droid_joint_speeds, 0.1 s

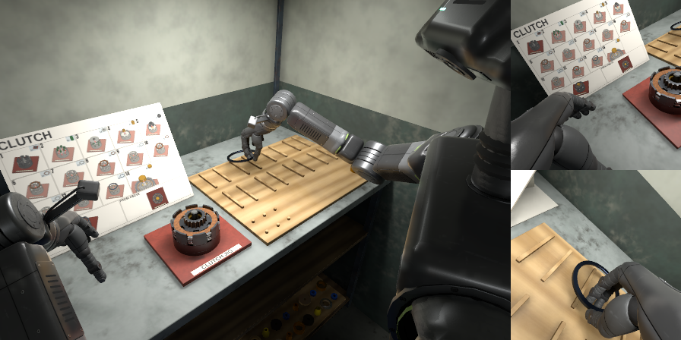R joints 48 45 -16 85 38 -83 20, 591 -435 831, -5 1 -100, 97 -24 -5, 3, tips 15 37 124, 23 55 126, 6 56 125, -10 43 56, -22 42 51. L joints 59 22 -19 84 58 -92 5, 593 147 901, -17 -30 -94, -87 49 0, 96, tips 15 12 123, 21 -106 124, 4 -106 125, -13 -107 122, -28 -104 102. Torso joints 209. Base. Camera 132 371 1349, 41 -74 -52, -87 -50 2

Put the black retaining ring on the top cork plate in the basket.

[0.01, -0.02, -0.02, 0.27, 0.34, -0.06, -0.39, 1.00, 0.000, 0.000, 0.000, 0.000, 0.000, 0.000, 0.000, 0.000, 0.000, 0.000, 0.000, 0.000, 0.000, 0.000, 0.000, 0.00, 0.00, 0.00, 0.00, 0.00, 0.00, 0.00, 0.00, 0.000, 0.000, 0.000, 0.000, 0.000, 0.000, 0.000, 0.000, 0.000, 0.000, 0.000, 0.000, 0.000, 0.000, 0.000, 0.000, 0.000, 0.000, 0.00]
